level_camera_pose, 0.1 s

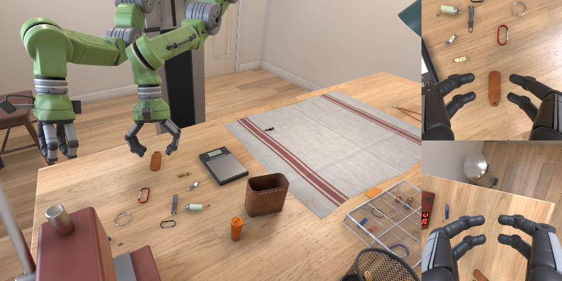R -354 353 411, -7 92 -38, -69 23 69, 20, tips 18 -18 130, 18 18 131, -18 18 131, -18 -18 131. L -154 410 503, 3 94 -34, -100 0 -9, 56, tips 18 36 136, 18 -36 135, -18 -36 135, -18 36 136. Camera 454, 0 59 81, 100 1 0
R412588353493592462431523569020t500500500i500500500m500500500r500500500 L461603376503594466400500491056t500500500i500500500m500500500r500500500

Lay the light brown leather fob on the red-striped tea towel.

Ri500501500m500501500r500499500 L461603376503594466400500491049t500495495i500505495m500505495r500495495
